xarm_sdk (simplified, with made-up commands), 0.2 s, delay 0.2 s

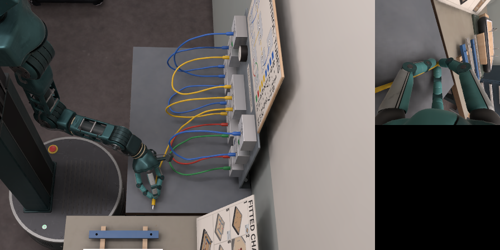R 420 -237 838, 26 -77 -59, -73 -56 40, 9, tips 0 -13 153, 11 6 153, -11 6 153. Base. Camera 426 -769 2428, 7 45 -89, 100 -3 6
arm.set_servo_cartesian([419.7, -236.7, 838.5, 145.5, -44.4, -26.8])
arm.set_gripper_position(50)
arm.move_thumb(0.0, -12.8, 152.9)
arm.move_index(10.6, 6.1, 152.8)
arm.move_middle(-11.2, 6.5, 153.5)
base.move(0.0, 0.0, 0.0)

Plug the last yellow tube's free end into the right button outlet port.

arm.set_servo_cartesian([419.2, -234.8, 838.0, 145.5, -44.2, -26.8])
arm.set_gripper_position(0)
arm.move_thumb(0.0, -9.0, 152.5)
arm.move_index(2.8, 1.5, 152.0)
arm.move_middle(-1.6, 0.6, 152.3)
base.move(-0.1, 0.0, 0.0)
